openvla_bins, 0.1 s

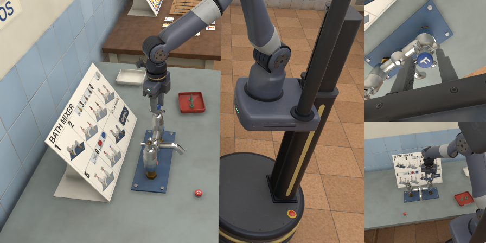R -88 -55 1153, -3 75 66, 44 -59 68, 36. Base. Camera 1732, 2 -75 -66

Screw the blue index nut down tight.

128 128 127 129 95 99 84 128 128 128
